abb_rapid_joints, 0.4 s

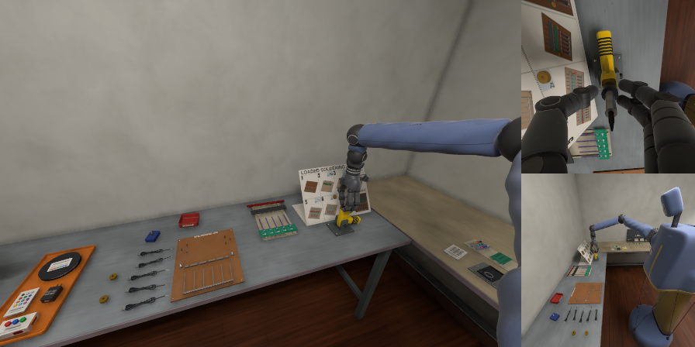R joints 118 60 -131 84 -76 15 -59, 771 -644 950, -1 0 -100, -99 17 1, 32, tips 0 -28 177, 15 27 178, -15 26 178. Torso joints 677. Base. Head -16 27. Camera 144 -34 1522, 86 -24 -46, -27 -96 0
MoveAbsJ [118.1,59.6,-130.9,84.1,-75.6,15.1,-58.7], vmax, fine, tool0;
g_MoveTo 32.2;
Set_thumb [0.0,-28.2,177.0];
Set_index [15.2,26.5,177.8];
Set_middle [-15.2,26.4,178.4];
Set_torso [676.5];
Set_base [0.0,0.0,0.0];
Set_head [-15.8,26.9];

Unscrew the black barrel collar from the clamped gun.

MoveAbsJ [115.2,60.8,-125.8,83.6,-78.3,13.0,-13.9], vmax, fine, tool0;
g_MoveTo 32.7;
Set_thumb [0.0,-28.3,176.9];
Set_middle [-15.2,27.4,178.4];
